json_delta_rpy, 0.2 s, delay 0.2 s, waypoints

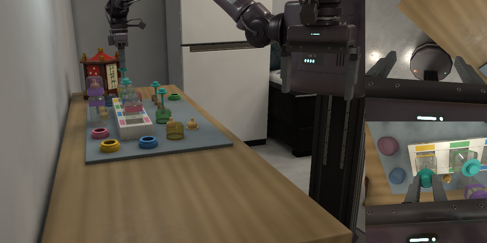R 284 -709 194, 0 0 -100, 59 80 0, 21. L 501 103 230, 0 0 -100, 0 -100 0, 110. Base. Camera 1180 332 384, -73 -61 -30, -63 77 -3

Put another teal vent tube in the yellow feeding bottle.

{"right": {"position": {"x": 0.6, "y": 1.1, "z": -32.3}, "rotation": {"roll": -0.1, "pitch": 0.0, "yaw": -0.2}, "grip": 0.14}, "left": {"position": {"x": 0.2, "y": 0.4, "z": -0.3}, "rotation": {"roll": -0.1, "pitch": -0.1, "yaw": 0.0}}, "base": {"forward": -0.4, "left": 0.0, "turn_left": 0.0}}
